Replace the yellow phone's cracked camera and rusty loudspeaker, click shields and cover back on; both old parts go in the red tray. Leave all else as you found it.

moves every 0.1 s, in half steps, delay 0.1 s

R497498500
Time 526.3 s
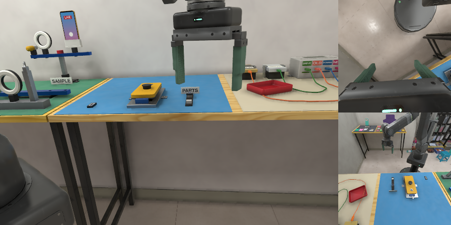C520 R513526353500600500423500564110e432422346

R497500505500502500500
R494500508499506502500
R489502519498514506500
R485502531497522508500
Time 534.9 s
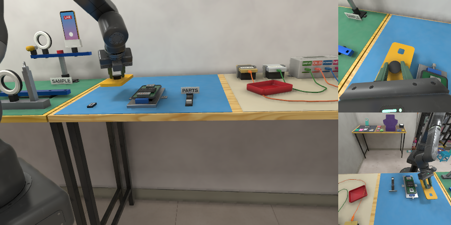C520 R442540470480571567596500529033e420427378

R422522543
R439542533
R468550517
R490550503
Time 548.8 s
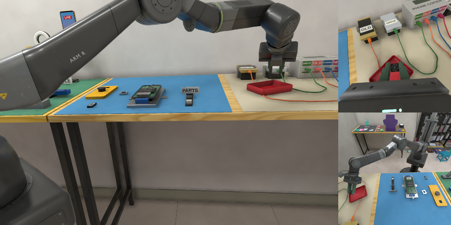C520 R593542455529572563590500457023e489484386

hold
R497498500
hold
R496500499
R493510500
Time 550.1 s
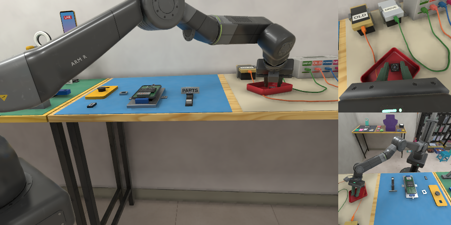C520 R592555455529572563590500457031e490487387

hold
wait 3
R496496499
hold
R497496500
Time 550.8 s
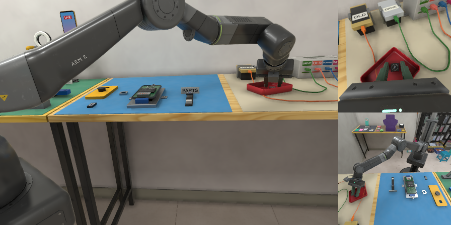C520 R592555455529572563590500457033e490487387

hold
hold
R497486500
R496470499
R487448498
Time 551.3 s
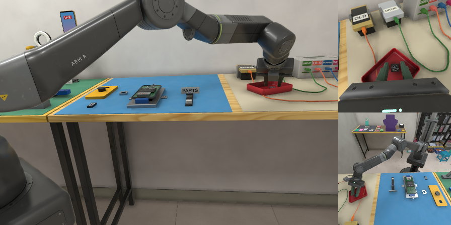C520 R592553455529572563590500457033e490486387

R474434496500498500500
R444442492500494500500
R417460489501490498503
R401478488501488498500
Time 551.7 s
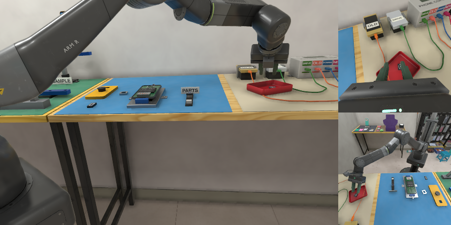C520 R583542454528572564592500460033e484474385

R394492486502488501500
R394498486502488501500
R394498486500488500500
R393498485500488500500
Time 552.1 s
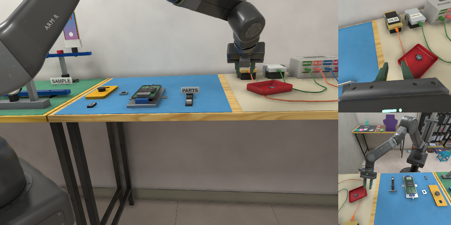C520 R561540451523571567595500468036e472455380

R393498485500488500500
R394498486500486500500
R394500486502486501504
R396500484502488501500
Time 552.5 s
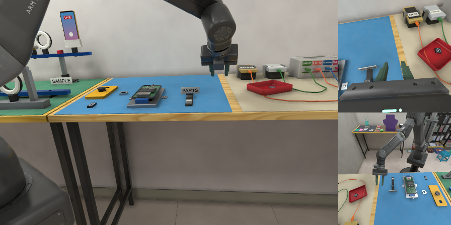C520 R537540447516570569597499477036e461443376

R397500485500488500500
R408504488500488500500
R424512490502490501500
R456520493
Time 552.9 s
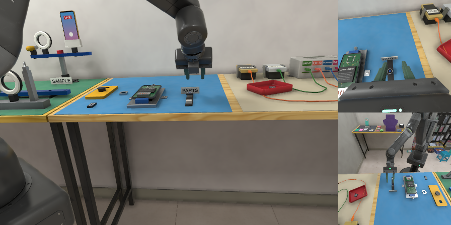C520 R516541445511569571599499486040e450435372

R482520497
R496514499
hold
hold
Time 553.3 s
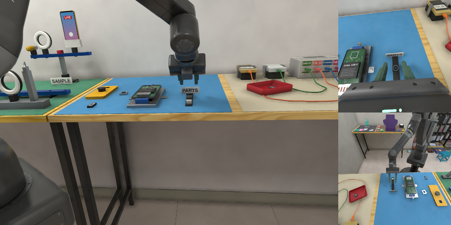C520 R513545444509569572599500487040e450435372

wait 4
R500500500
hold
R498498499
hold
R498500499
R499506502500498500500
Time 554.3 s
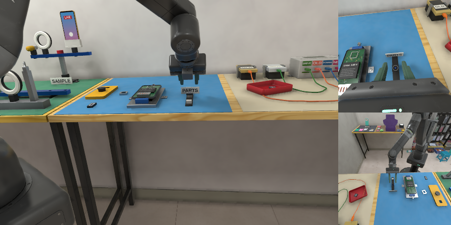C520 R513545444509569572599500487040e450435372

R499514504
R500524507
R499530509500498500500
R499526504
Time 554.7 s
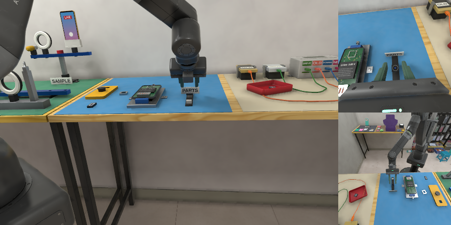C520 R513548445509569572599500488040e452437374

R499518502
R498508499
hold
hold
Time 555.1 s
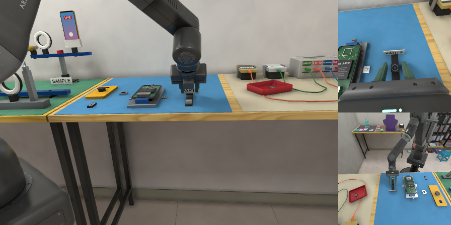C520 R513553446508569572599500489040e455439376

R498498499498500499479
hold
hold
hold
